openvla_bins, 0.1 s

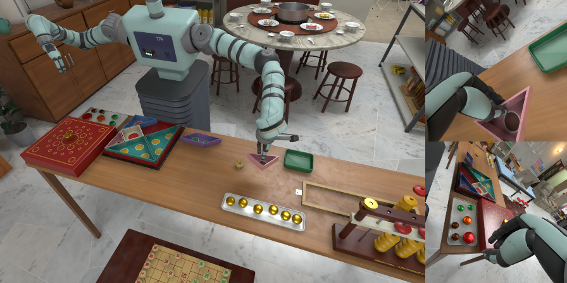R -697 -334 1078, 1 71 70, 54 59 -60, 12, tips 13 27 104, 18 52 105, 3 52 105. L 184 51 847, 3 86 51, 4 51 -86, 0, tips 12 -32 105, 18 -42 105, 4 -46 105. Base. Camera 727, -1 -72 -70

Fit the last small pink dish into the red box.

128 128 128 128 128 128 38 128 128 128 128 128 128 128 128 128 114 122 132 128 129 130 0 128 128 128 128 128 128 128 128 128 128 128 128
